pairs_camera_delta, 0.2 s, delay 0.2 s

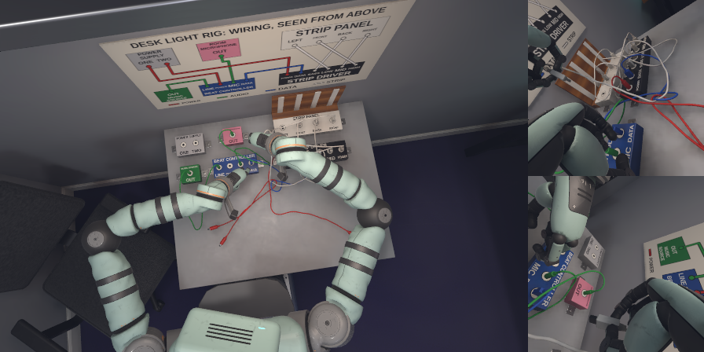R -3 -111 998, 14 -18 97, -94 -34 7, 0, tips 14 29 90, 16 46 92, 5 38 52. L -76 18 1064, 1 17 99, -59 79 -13, 11, tips 14 -23 90, 14 -57 91, 5 -36 62. Base. Camera 1150, -2 -17 -99

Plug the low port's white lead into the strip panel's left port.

R: position x=+31 y=-40 z=+13 rotation rx=+11.0 ry=+0.7 rz=-13.2 thumb thumb_x=+2 thumb_y=+13 thumb_z=-8 index index_x=+2 index_y=-14 index_z=-10 middle middle_x=+0 middle_y=+0 middle_z=+0 | L: position x=+2 y=+0 z=+8 rotation rx=+0.2 ry=+0.4 rz=-0.1 grip=+1 thumb thumb_x=+0 thumb_y=+0 thumb_z=+0 index index_x=+0 index_y=+0 index_z=+0 middle middle_x=+0 middle_y=+0 middle_z=+0 | base forward=+0 left=+0 turn_left=+0.0
